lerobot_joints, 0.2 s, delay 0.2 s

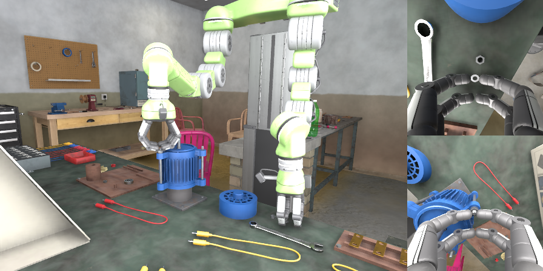R joints -21 31 32 46 117 148 170, 589 -18 172, -4 -8 -100, 86 -51 0, 7, tips 19 -12 131, 18 11 131, -18 8 131, -18 -7 131. L joints 18 -19 49 64 34 -116 36, 430 331 0, -2 8 -100, -97 -26 0, 13, tips 18 13 131, 18 -15 131, -18 -9 130, -18 8 130. Torso joints 801. Base. Camera 1076 573 356, -75 -64 -18, -65 76 1
{"right_j1.pos": -21.0, "right_j2.pos": 30.9, "right_j3.pos": 32.4, "right_j4.pos": 45.5, "right_j5.pos": 116.6, "right_j6.pos": 147.7, "right_j7.pos": 170.2, "right_grip.pos": 5, "right_thumb_x.pos": 18.6, "right_thumb_y.pos": -12.2, "right_thumb_z.pos": 130.6, "right_index_x.pos": 18.4, "right_index_y.pos": 10.7, "right_index_z.pos": 131.3, "right_middle_x.pos": -18.4, "right_middle_y.pos": 7.5, "right_middle_z.pos": 131.0, "right_ring_x.pos": -18.4, "right_ring_y.pos": -7.2, "right_ring_z.pos": 130.9, "left_j1.pos": 17.5, "left_j2.pos": -18.6, "left_j3.pos": 49.3, "left_j4.pos": 64.2, "left_j5.pos": 33.6, "left_j6.pos": -115.9, "left_j7.pos": 35.7, "left_grip.pos": 10, "left_thumb_x.pos": 18.1, "left_thumb_y.pos": 13.5, "left_thumb_z.pos": 130.5, "left_index_x.pos": 18.4, "left_index_y.pos": -15.1, "left_index_z.pos": 130.7, "left_middle_x.pos": -18.4, "left_middle_y.pos": -9.0, "left_middle_z.pos": 129.6, "left_ring_x.pos": -18.4, "left_ring_y.pos": 8.3, "left_ring_z.pos": 129.7, "t1.pos": 801.3, "forward.pos": 0.0, "left.pos": 0.0, "turn_left.pos": 0.0}

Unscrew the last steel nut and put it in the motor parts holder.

{"right_j1.pos": -21.0, "right_j2.pos": 30.7, "right_j3.pos": 32.7, "right_j4.pos": 45.3, "right_j5.pos": 116.5, "right_j6.pos": 147.7, "right_j7.pos": 169.2, "right_grip.pos": 0, "right_thumb_x.pos": 18.6, "right_thumb_y.pos": -7.7, "right_thumb_z.pos": 128.5, "right_index_x.pos": 18.4, "right_index_y.pos": 2.4, "right_index_z.pos": 127.2, "right_middle_x.pos": -18.4, "right_middle_y.pos": 2.5, "right_middle_z.pos": 127.2, "right_ring_x.pos": -18.4, "right_ring_y.pos": -2.7, "right_ring_z.pos": 127.1, "left_j1.pos": 17.6, "left_j2.pos": -18.7, "left_j3.pos": 49.3, "left_j4.pos": 64.3, "left_j5.pos": 33.6, "left_j6.pos": -115.9, "left_j7.pos": 35.7, "left_grip.pos": 12, "left_thumb_x.pos": 18.1, "left_thumb_y.pos": 15.1, "left_thumb_z.pos": 130.5, "left_index_x.pos": 18.4, "left_index_y.pos": -15.6, "left_index_z.pos": 130.6, "left_middle_x.pos": -18.4, "left_middle_y.pos": -15.1, "left_middle_z.pos": 130.1, "left_ring_x.pos": -18.4, "left_ring_y.pos": 15.4, "left_ring_z.pos": 130.7, "t1.pos": 801.3, "forward.pos": 0.2, "left.pos": 0.1, "turn_left.pos": 0.0}
